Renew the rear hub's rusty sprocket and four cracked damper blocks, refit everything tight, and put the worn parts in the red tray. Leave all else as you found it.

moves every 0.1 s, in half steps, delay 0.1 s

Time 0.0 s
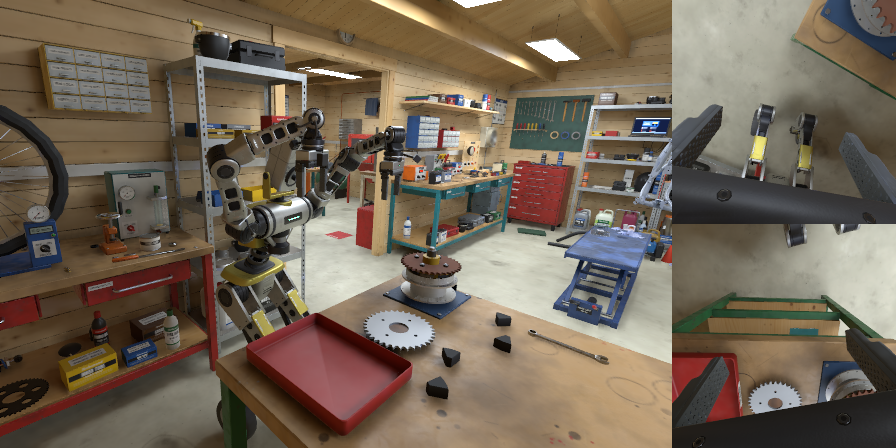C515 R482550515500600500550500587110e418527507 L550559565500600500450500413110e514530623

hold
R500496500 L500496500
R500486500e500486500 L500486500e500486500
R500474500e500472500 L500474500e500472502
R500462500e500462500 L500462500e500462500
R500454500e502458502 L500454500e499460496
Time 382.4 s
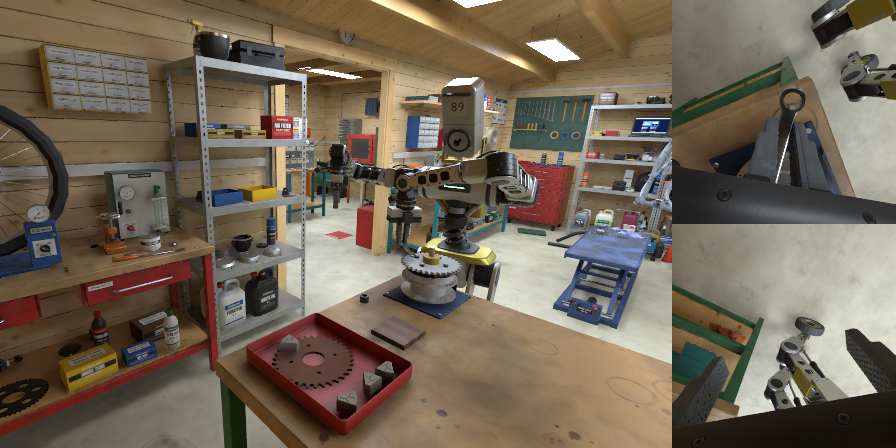C515 R501577608500600500507500600110e522550672 L560597545499600503599501512012e617525501

L531500490500524498500
L524500485498518498500
L519500486500516500500
L517498487500514500500
L516498491500514500500
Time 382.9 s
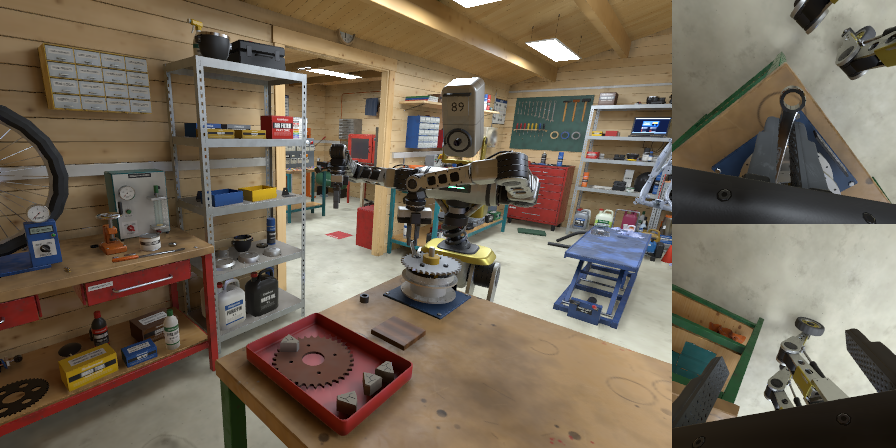C515 R502577608500600500507500600110e522550672 L568597543500600502599500489012e622525497

L511500494
hold
hold
L503500495498500498500
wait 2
L525500489498514500500
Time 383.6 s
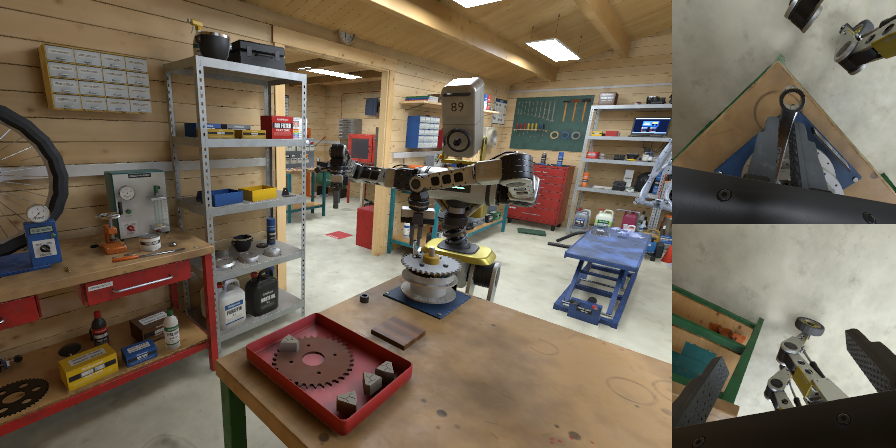C515 R501577608500600500507500600110e522550672 L570597542500600503598501483012e624525495

L547500484498530500500
L560502476497542495500
L562502469495546495500
L562502460495548495500
L561502454495552495500e552500477
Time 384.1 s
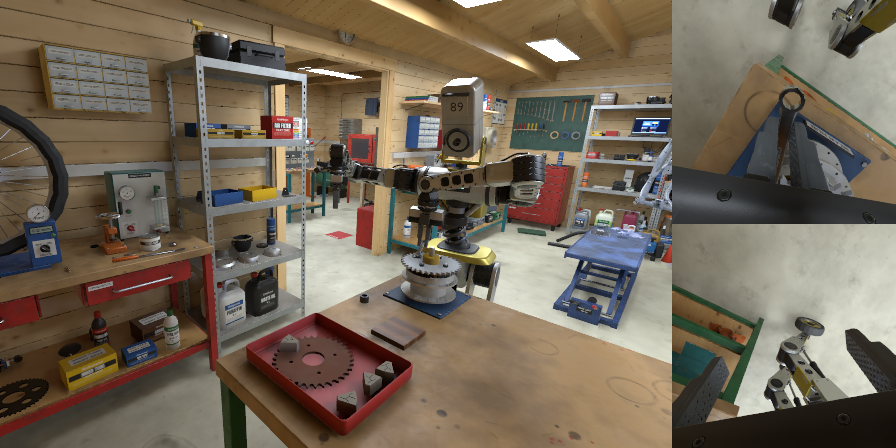C515 R501577608500600499507501600110e522550672 L578597540498600504590503456012e632526490

L559502445493552494500
L552502440493552494500
L547502437493550494500
L539502435493546494500
L530502437493540496500
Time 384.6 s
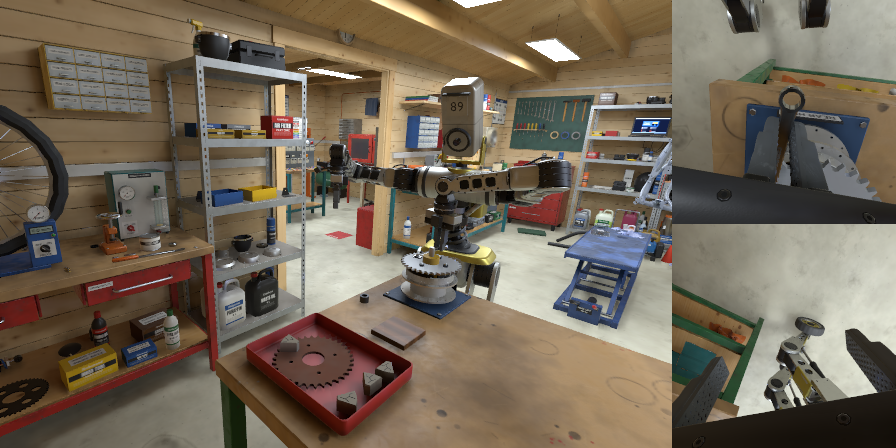C515 R501577609500600499507501600110e522550672 L589597531500600505559504419012e646528484

L524502440491534496500
L517502452491520496500
hold
hold
L506502473
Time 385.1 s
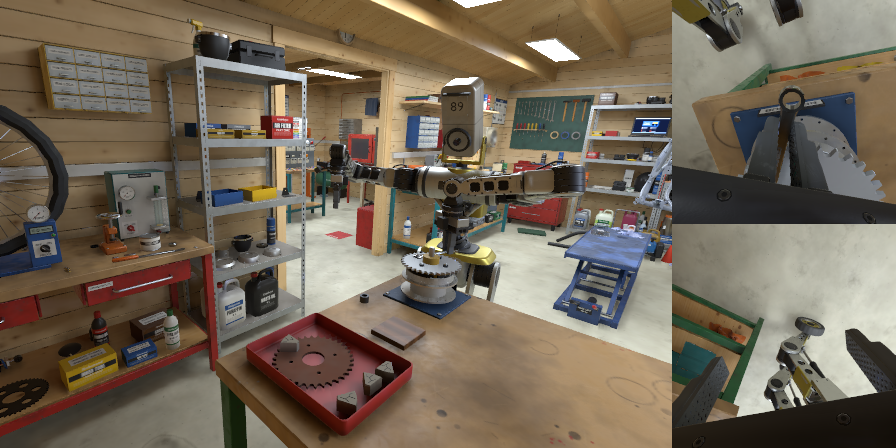C515 R501577609500600499507501600110e522550672 L593597524501600504537503407012e652530482

L505502477
L498502491493490496500
L490502506493484496500
L490502508497486497500
L496500507
L512494513
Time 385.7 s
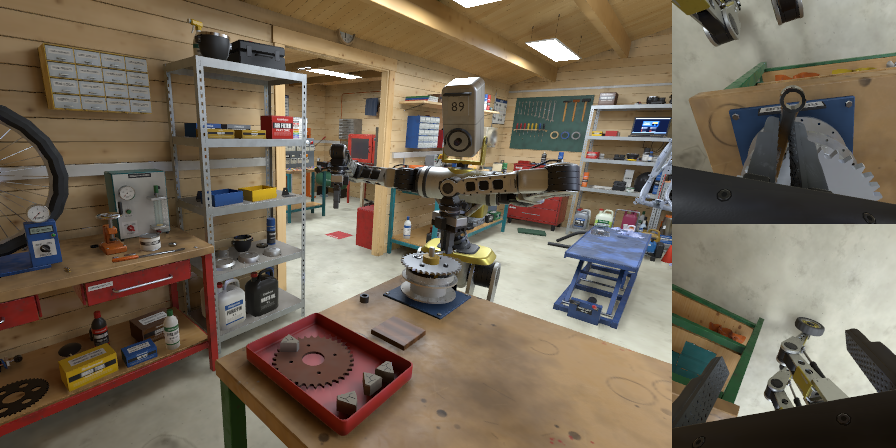C515 R502577608500600500506500600110e522550672 L592597526503600502543500410012e648529483

L526484522
L519450516
L511420505500492502500
L525430481497462503500e554458508
L543466462497434503500e579472503
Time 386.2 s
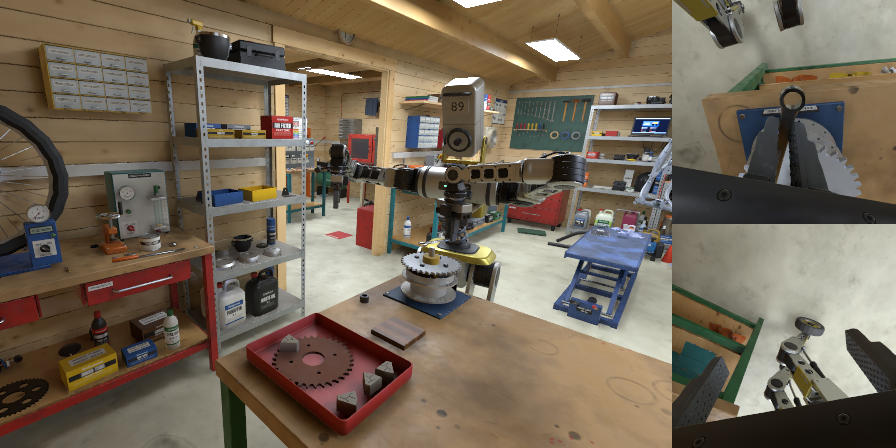C515 R501577608500600500507500600110e522550672 L597585528502600501549500413012e652524484

L538518467500440502500
L522558482502462498500
L508570493503482497500
L502560498503494497500
L500534500
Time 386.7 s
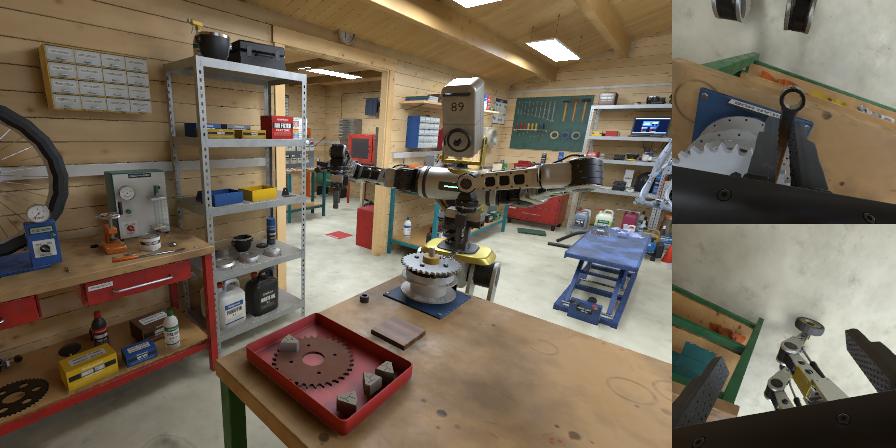C515 R501577608500600500507500600110e522550672 L603594523502600503578500438012e663525483

hold
L500500500
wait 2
L495498495
L492498490
L499500485498506500500
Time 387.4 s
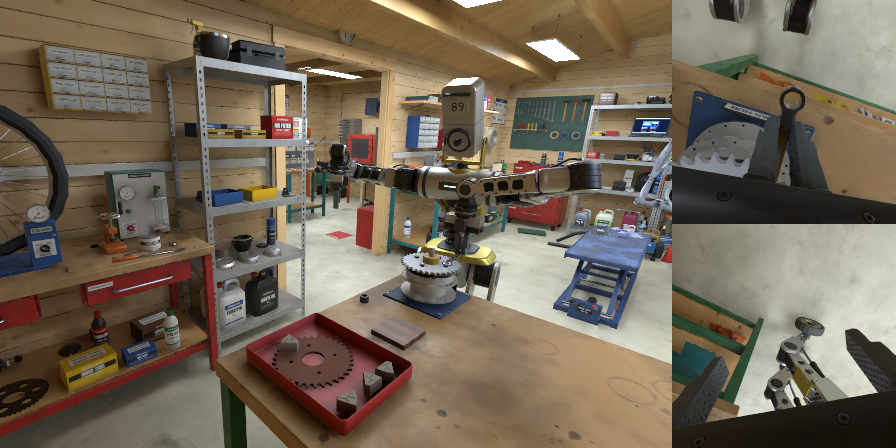C515 R502577608500600500506500600110e522550672 L603597522502600503578500437012e661528482

L512500482498514502500
L522500474500526502500
L528500467500534500500
L520500465498532500500
L511500468498524500500
